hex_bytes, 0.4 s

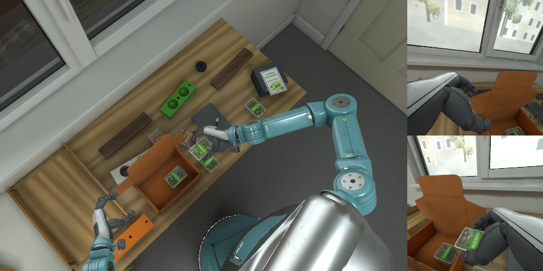R 35 1163 328, -50 72 -48, -69 0 72, 50, tips 15 13 124, 21 78 125, 4 79 125. L -216 1081 118, 50 64 58, 75 0 -66, 65, tips 16 -7 124, 21 -87 126, 4 -86 125. Base. Camera 1319, 4 95 31, 100 -4 0

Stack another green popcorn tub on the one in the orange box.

9E182BBB5800800800A05800800800800800800800800800800800800800800800540800800800800800800800800800800800800
